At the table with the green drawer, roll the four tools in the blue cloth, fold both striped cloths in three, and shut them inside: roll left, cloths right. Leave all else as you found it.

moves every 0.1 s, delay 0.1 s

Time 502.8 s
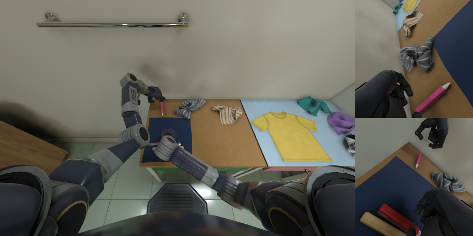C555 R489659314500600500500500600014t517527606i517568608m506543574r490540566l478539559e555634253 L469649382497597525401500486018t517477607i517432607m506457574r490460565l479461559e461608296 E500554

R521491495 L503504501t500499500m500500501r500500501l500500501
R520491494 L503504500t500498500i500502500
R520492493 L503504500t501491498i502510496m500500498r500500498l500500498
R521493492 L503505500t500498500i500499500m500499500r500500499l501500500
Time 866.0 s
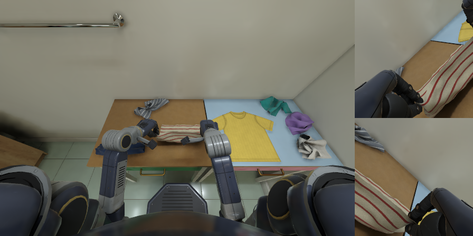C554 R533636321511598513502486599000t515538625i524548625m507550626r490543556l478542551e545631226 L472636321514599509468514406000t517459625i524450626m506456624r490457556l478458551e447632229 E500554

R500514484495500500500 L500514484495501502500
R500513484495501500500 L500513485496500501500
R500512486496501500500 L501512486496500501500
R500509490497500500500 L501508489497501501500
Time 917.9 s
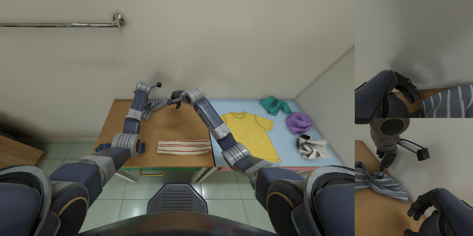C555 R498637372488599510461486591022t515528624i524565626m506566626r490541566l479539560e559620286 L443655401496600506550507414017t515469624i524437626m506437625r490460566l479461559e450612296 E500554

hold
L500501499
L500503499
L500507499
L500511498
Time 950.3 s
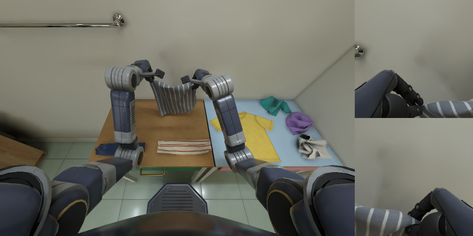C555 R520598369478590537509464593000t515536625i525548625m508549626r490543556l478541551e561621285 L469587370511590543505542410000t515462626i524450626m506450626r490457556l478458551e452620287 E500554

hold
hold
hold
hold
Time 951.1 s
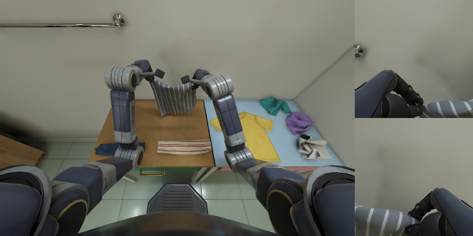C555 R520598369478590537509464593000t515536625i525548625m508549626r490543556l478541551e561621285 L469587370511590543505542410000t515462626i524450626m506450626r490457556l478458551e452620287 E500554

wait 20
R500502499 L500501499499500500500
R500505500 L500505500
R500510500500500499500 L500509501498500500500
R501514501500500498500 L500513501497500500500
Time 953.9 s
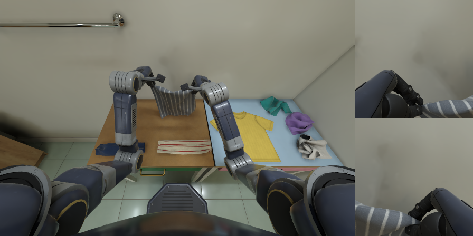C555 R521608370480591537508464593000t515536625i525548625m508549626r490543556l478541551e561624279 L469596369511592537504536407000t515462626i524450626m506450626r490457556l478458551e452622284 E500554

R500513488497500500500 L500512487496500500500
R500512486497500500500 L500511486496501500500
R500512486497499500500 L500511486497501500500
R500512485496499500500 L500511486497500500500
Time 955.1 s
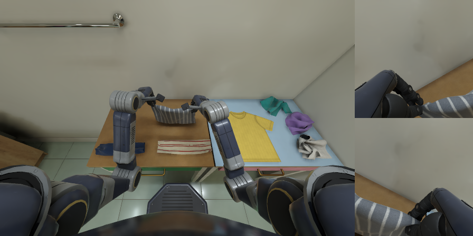C554 R521625352480596521504479598000t515536625i525548625m508549626r490543556l478541551e559631263 L469612352512597521503521402000t515462626i524450626m506450626r490457556l478458551e450629270 E500554

R500512486496500500500 L499511486496500500500
R500512486497499500500 L500511487496500500500
R500511485496499500500 L500511486496501500500
R500510484496499500500 L500509485496501500500
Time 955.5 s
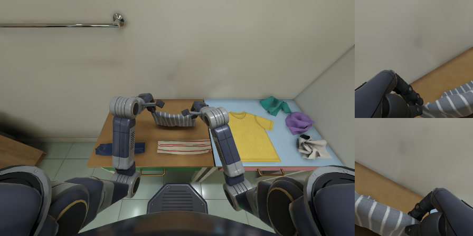C554 R521630347480597516504484599000t515536625i525548625m508549626r490543556l478541551e558632257 L468617347512598516502516401000t515462626i524450626m506450626r490457556l478458551e450631265 E500554

R500508484496499500500 L500507485496500500500
R500507485496499500500 L501506486497500500500
R500504489 L500504489498501500500
R500502493499500500500 L500502493498501500500
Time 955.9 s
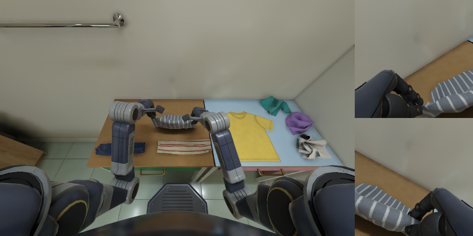C554 R521635340480597509502491600000t515536625i525548625m508549626r490543556l478541551e557633251 L469621340512599510501510400000t515462626i524450626m506450626r490457556l478458551e449632261 E500554

R500501496499500500500 L500501496
hold
hold
hold
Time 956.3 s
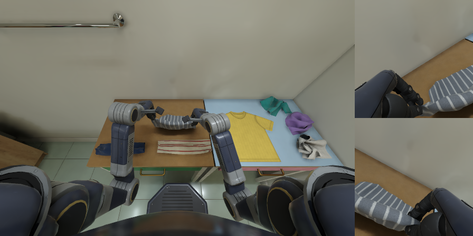C554 R521635339480598509502492600000t515536625i525548625m508549626r490543556l478541551e557633250 L469622339512599508501508400000t515462626i524450626m506450626r490457556l478458551e449632260 E500554

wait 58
R501500497 L500499497
R502500495 L502499495
R504499492499500500500 L504498491
R505499488 L505498488499500500500
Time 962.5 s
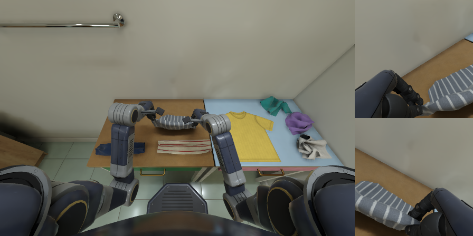C554 R521635337480598508502492600000t515536625i525548625m508549626r490543556l478541551e556633249 L469621337512599508501508400000t515462626i524450626m506450626r490457556l478458551e449632259 E500554

R505499486499499500500 L505498486
R506499486 L505497486499500500500
R506500486499500500500 L506497486498500500500
R505500487498500500500 L505498487
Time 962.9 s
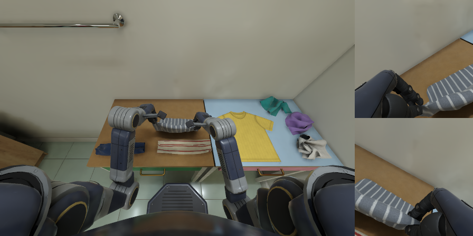C554 R524635332480598507501493600000t515536625i525548625m508549626r490543556l478541551e555634244 L471620333512599507501507400000t515462626i524450626m506450626r490457556l478458551e449632258 E500554

R504500491 L504498491499500500500
R502499494 L503499494
L501499497
hold
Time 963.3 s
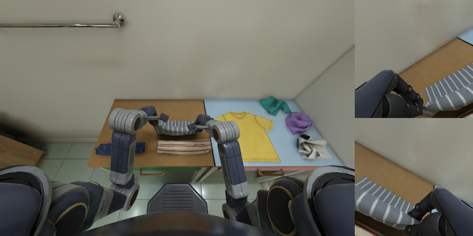C554 R525635328479598505501495600000t515536625i525548625m508549626r490543556l478541551e554634240 L473620328512599505501505400000t515462626i524450626m506450626r490457556l478458551e449633257 E500554

hold
R500500499
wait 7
R500500501 L500500502
R500500503 L500501505
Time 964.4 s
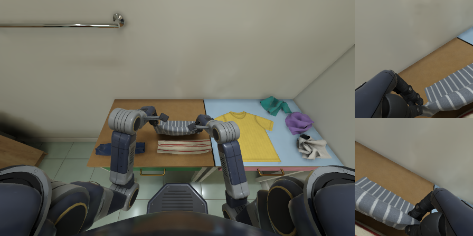C554 R525635328480598505501495600000t515536625i525548625m508549626r490543556l478541551e554634240 L473620329512599505501505400000t515462626i524450626m506450626r490457556l478458551e449633257 E500554

R500501507 L500502510
R500502509499500500500 L500503515499500500500
R501502511 L500503517
R501502512 L501504518
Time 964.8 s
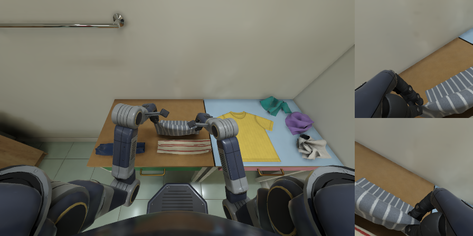C554 R525636332480598504501496600000t515536625i525548625m508549626r490543556l478541551e555634243 L473621334512599504501504400000t515462626i524450626m506450626r490457556l478458551e450632260 E500554

R500502511499500500500 L501506517499500500500
R500503511 L500508516
R501505511 L500510515499500500500
R501506510499499500500 L500510515499500500500
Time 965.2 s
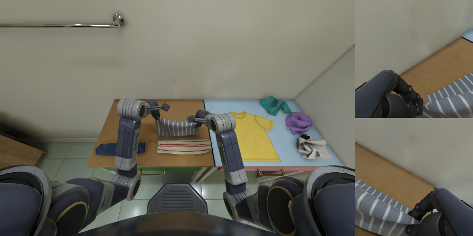C554 R526638337480598503501497600000t515536625i525548625m508549626r490543556l478541551e556633249 L473625342512599502501502400000t515462626i524450626m506450626r490457556l478458551e450631264 E500554

R501506509 L501511515499500500500
R501507509499500500500 L501512515
R500507510 L501512515500500500500
R500506510499500500500e506499510 L500512514
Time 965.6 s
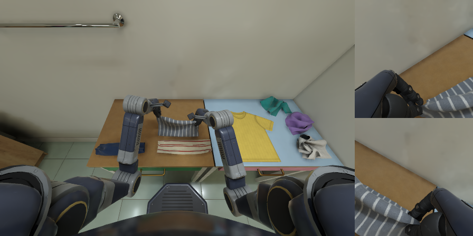C554 R526641342480598501500499600000t515536625i525548625m508549626r490543556l478541551e557633252 L474630349512599500500500400000t515462626i524450626m506450626r490457556l478458551e450630266 E500554

R501507509 L500512513
R501508509 L501513513500500500500
R500508508 L501513513
R500508508 L500513513
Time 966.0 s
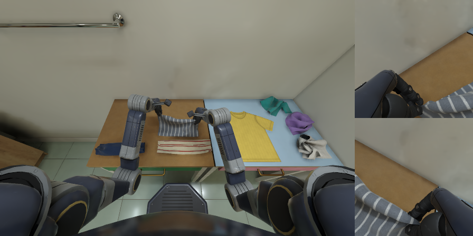C554 R526644347480598500500500600000t515536625i525548625m508549626r490543556l478541551e559632255 L474636356512599500500500400000t515462626i524450626m506450626r490457556l478458551e450630268 E500554

R500508509 L500513514
R501508509 L500513514
R501508508 L500513513
R501508508 L501512513
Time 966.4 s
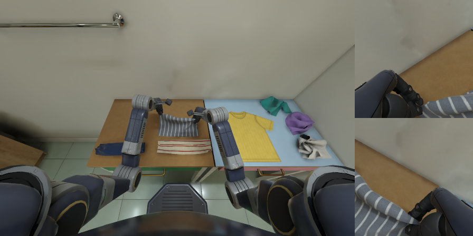C554 R527648351480598500500500600000t515536625i525548625m508549626r490543556l478541551e559632257 L474642362512599500500500400000t515462626i524450626m506450626r490457556l478458551e451629270 E500554

R501508509 L501512513
R501508508 L501513513
R500508508 L500513513
R500508508 L500513513
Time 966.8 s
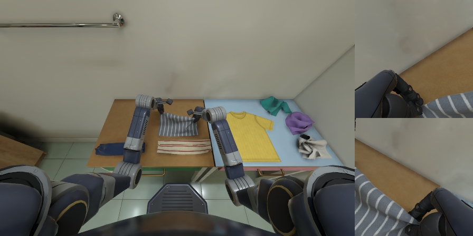C555 R527652355480598500500500600000t515536625i525548625m508549626r490543556l478541551e560632259 L475648369512599500500500400000t515462626i524450626m506450626r490457556l478458551e451628272 E500554

R501508508 L500513513
R501508508 L501513512
R500508508 L501513512
R500507506 L500512511
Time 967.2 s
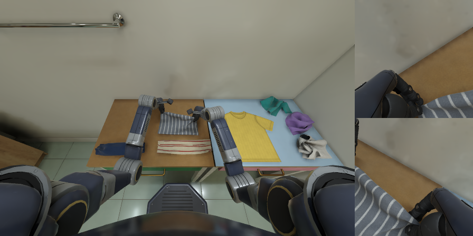C555 R527656359480598500500500600000t515536625i525548625m508549626r490543556l478541551e560631262 L475654374512599500500500400000t515462626i524450626m506450626r490457556l478458551e451627275 E500554

R501505504 L500509507
R500503503 L500504504
R500501501 L500501501
hold
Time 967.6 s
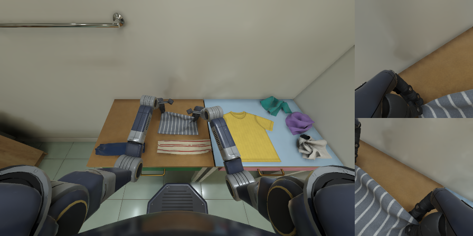C555 R527659361480598500500500600000t515536625i525548625m508549626r490543556l478541551e561631263 L475658378512599500500500400000t515462626i524450626m506450626r490457556l478458551e451626277 E500554

L500500499
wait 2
R500500499 L500500499
R500501500500500498500 L500502500
R499504501499500496500 L500504501500500502500
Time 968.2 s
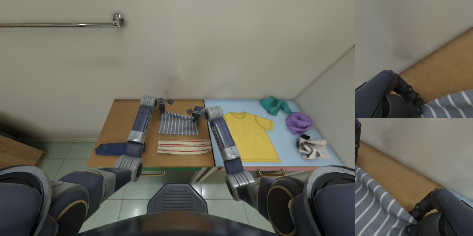C555 R527659361480598500500500600000t515536625i525548625m508549626r490543556l478541551e561631263 L475658378512599500500500400000t515462626i524450626m506450626r490457556l478458551e451626277 E500554

R499505502499500495500 L500505501
R499506503499500495500 L500506502500500502500
R499506503499499495500 L500507502500500503500
R499506502499499494500 L501506502500500503500
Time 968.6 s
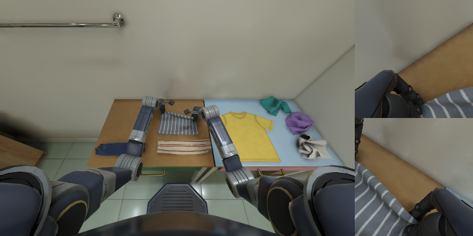C555 R527661363487599498500502600000t515536625i525548625m508549626r490543556l478541551e561630265 L475661379509600500500500400000t515462626i524450626m506450626r490457556l478458551e452625278 E500554

R499506502499500494500 L501506502500500502500
R499505501499500496500 L500504501501501502500
R499504500499500498500 L500502500
hold
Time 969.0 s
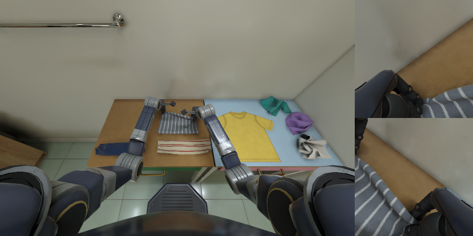C554 R527663364494600497500503600000t515536625i525548625m508549626r490543556l478541551e561629269 L475663380505600501500501400000t515462626i524450626m506450626r490457556l478458551e452625279 E500554

hold
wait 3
R500503500t501506498i499502501m499501499r500500501l500500501 L499502500499499500500t501490497i499502499m500502498r500501501l500501501
R500503501t500489500i502518503m500518501r500499504l501499505 Lt500501499i500492501m500492500r500502504
R500503502t500476500i500530502m501531500r500497507 L500502500t500510499i500485501m500485500r500502508l501503505
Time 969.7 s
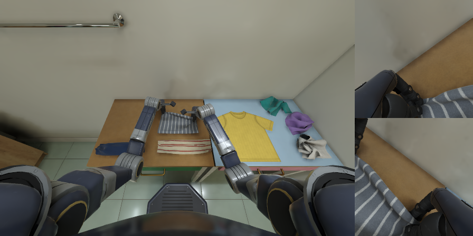C554 R527663364495600496500504600000t515536625i524549625m508550626r490543556l478541551e560629270 L475663381505600500500500400000t515462626i524450626m506450626r490457556l478458551e452625280 E500554

R500502503t500472500i500528500m501528500r500498505l501498506 L500501501t500513499i500484500m500484500r500501505l501502507
R500502502t500475498i500519498m499524498l500499504 Lt500514499i499488499m500486500
R500503502500500499500t500483497i499516497m498518497r500500502l500499503 L500501500t500510499i499493499m500491500r500500502
R500502502i498509498m497515498r500500502 L500501500t500507499i499496499m500494500l500500502
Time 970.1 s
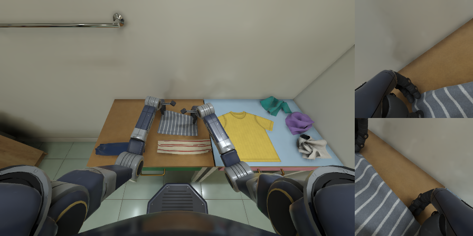C554 R527664366495600497500503600048t515514625i525576627m508576626r490540562l479539557e561628271 L475664381505600500500500400020t515470624i524436626m506435625r490459563l479461557e452624280 E500554

R500501502t500501500r500500502l500500501 L500500501t500504500i500499500r500500502l500500501
R500501503t500506501r500500502 Lt500496500i500501500m500499500r500500502
R500500503m500500501 L500500501t501489500i500504500m500504500r500500499l500499498
R500500503t500504501i500499501m500498502 Lt501488499r500500497l501500497
